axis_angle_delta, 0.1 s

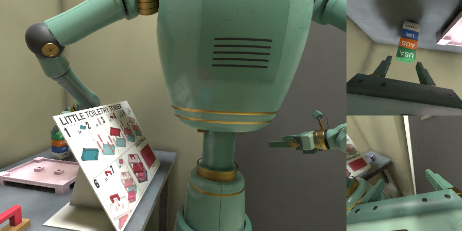R 146 -257 141, 71 65 -28, 68 -73 3, 110. L 221 628 126, 28 71 -65, -93 36 -1, 66. Base. Camera -631 124 346, 99 3 -16, 4 -100 4

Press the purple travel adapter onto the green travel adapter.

right position: 0.0 0.0 0.0
left position: 0.2 -1.5 1.7; rotation: 0.02 0.20 -0.98 2.7
base: 0.0 0.0 0.0
